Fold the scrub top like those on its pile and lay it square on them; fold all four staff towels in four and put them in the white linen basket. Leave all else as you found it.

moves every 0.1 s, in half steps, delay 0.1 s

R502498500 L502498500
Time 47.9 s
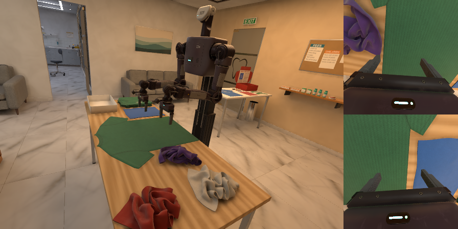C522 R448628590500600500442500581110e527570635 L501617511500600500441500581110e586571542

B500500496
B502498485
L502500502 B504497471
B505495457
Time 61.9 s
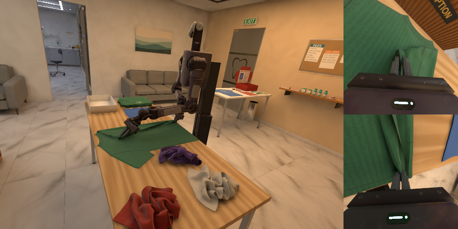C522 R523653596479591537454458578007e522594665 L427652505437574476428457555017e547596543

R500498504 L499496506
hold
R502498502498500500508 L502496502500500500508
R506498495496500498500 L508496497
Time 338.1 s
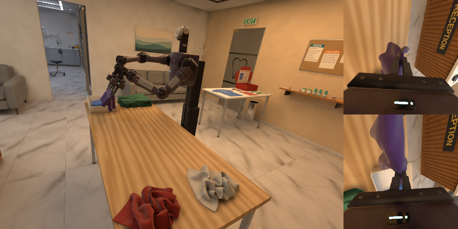C522 R363599615460589479421455457007e422527696 L383599578460589478422455458009e488583574

B519444500
B518446501
B518449501
B517452501
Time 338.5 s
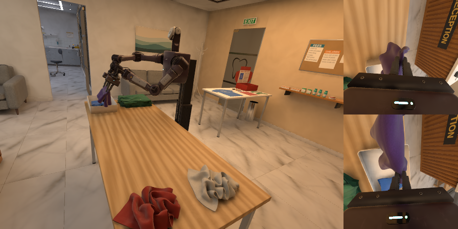C522 R347599634460589479422455457007e407527716 L367599598460589478422455457009e472583593

B515455501
B514458501
B513462500
B511467500
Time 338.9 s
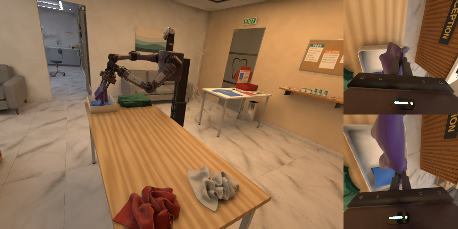C522 R335599650461589478422455457007e394527731 L355599613460589478422455457009e460583609

B510471500
B509476501
B507480501
B505485500
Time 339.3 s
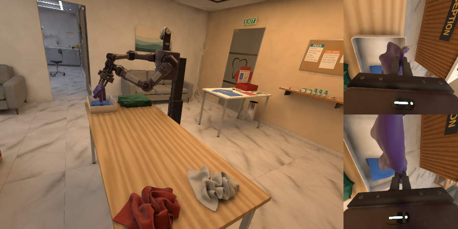C522 R328599658461589478422455457007e388527738 L348599621460589478422455457009e454583616

B504489500
B502494500
hold
L504498498
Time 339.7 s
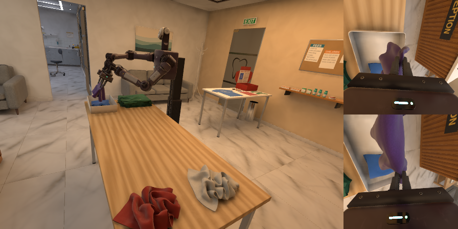C522 R325599661461589478422455457007e385527742 L346599624460589478422455457009e451583620

hold
hold
hold
hold
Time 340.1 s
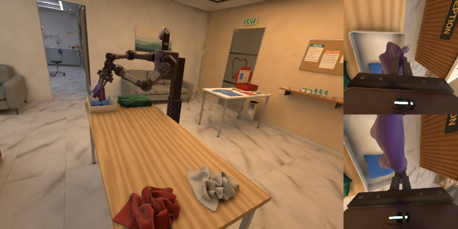C522 R326599661460589479422455457007e385527742 L346600624460589478422455457009e451583620

hold
hold
hold
hold
hold
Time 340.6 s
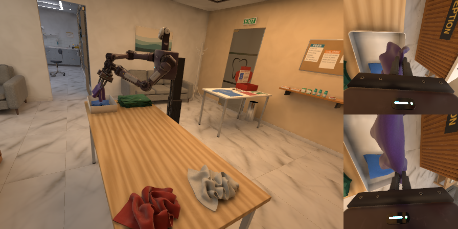C522 R326599661460589479422455457007e385527742 L346599624460589478422455457009e451583620

hold
hold
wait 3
R483490485495498509500 L485490485497498508500
R463484473491498515500 L467484471491498515500
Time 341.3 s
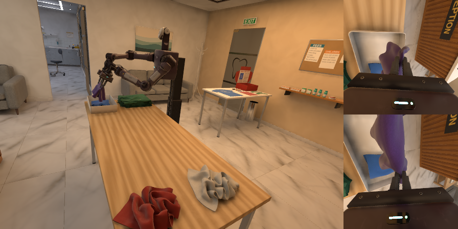C522 R326599661460589479422455457007e385527742 L346599624460589478422455457009e451583620

R453488468490498519500 L457486464490498519500
R451492466490498519500 L454492462490498519500
R449494466490498519500 L451492464490498519500
R447496465490498519500 L449494464490498519500
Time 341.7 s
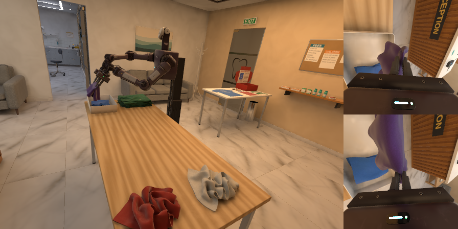C522 R314597653449581471429442460007e385529738 L335597616450581471429442460009e448579617

R438502461490500519500 L440500461490498521500
R432506458488500521500 L432508458488500521500
R439514463488500521500 L436514461488500521500
R451520472488500521500 L451520470488500521500
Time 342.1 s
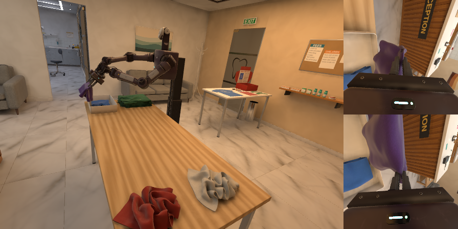C522 R302598646440572465437431464006e385532731 L323598609440572465438431464009e444576617

R475530486 L477530486
R498540498497500506500 L500542498497500506500
R510546503 L510548503e502504504
R513548507 L514548505e504504502
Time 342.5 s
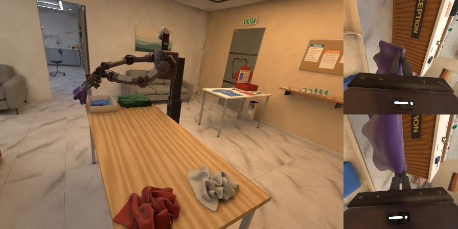C522 R294605642434565462444424468006e387539726 L316605605434564461444424468009e442574619

R521536512502500498500 L521536508502500498500
R532526519503500494500e497502506 L532526517505502493500
R547518528505500491500 L546516526505500491500
R557512533505500491500 L559514531505500490500
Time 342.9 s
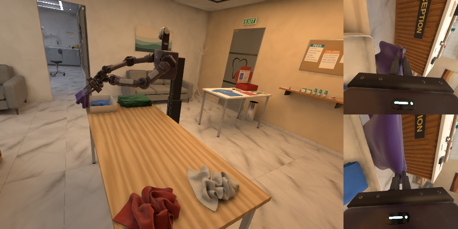C522 R298614644435567463442425467006e387542728 L320614607435567463442425467009e446578618

R561512535505500491500 L561514533505500491500
R561518535505500491500 L559518533505500491500
R555524531507500489500 L555524529505500488500
R551528528507500487500 L550530526507500485500
